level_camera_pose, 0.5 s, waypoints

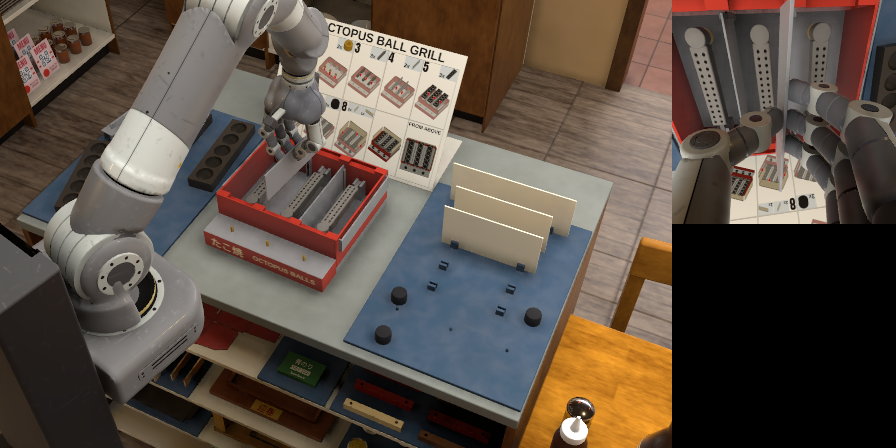R -92 1121 1297, -8 99 6, -83 -10 55, 0, tips 0 -11 175, 30 9 177, 0 9 177, -30 9 178. Base. Camera 2146, -1 72 70, 100 1 0
R477780574492599506417490555000t500500500i500500500m500500500r500500500 B500500500

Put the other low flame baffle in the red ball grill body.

R472783577490599505413489547000t500526485i500485493m500485493r500485493
